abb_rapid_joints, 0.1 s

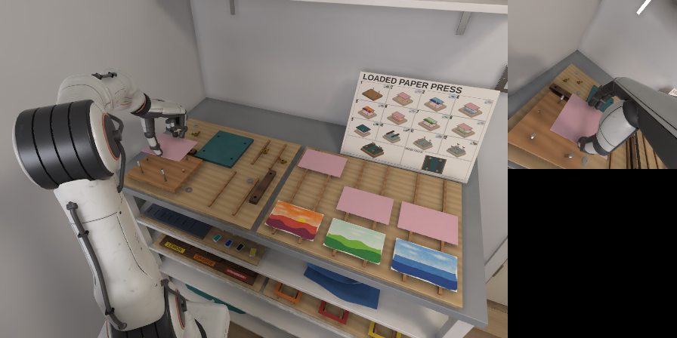R joints -23 6 105 -50 53 49, 631 155 153, 1 -1 -100, 94 -34 2, 83, tips 20 14 177, 34 116 178, 9 120 178, -14 60 79, -31 59 72. Torso joints 444. Base. Camera -159 -250 742, 75 12 -66, 11 -99 -5
MoveAbsJ [-22.9,5.5,105.3,-50.2,53.2,49.0], vmax, fine, tool0;
g_MoveTo 82.7;
Set_thumb [20.0,14.2,176.8];
Set_index [33.8,116.0,178.0];
Set_middle [9.0,120.3,177.8];
Set_ring [-14.0,60.0,79.4];
Set_little [-31.0,59.3,72.0];
Set_torso [443.7];
Set_base [0.0,0.0,0.0];

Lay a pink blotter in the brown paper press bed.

MoveAbsJ [-26.2,9.0,103.5,-51.8,53.5,53.3], vmax, fine, tool0;
g_MoveTo 68.0;
Set_thumb [22.4,37.8,174.7];
Set_index [32.6,105.8,177.2];
Set_middle [8.7,110.1,176.3];
Set_ring [-14.5,59.7,79.4];
Set_little [-30.4,59.3,71.9];
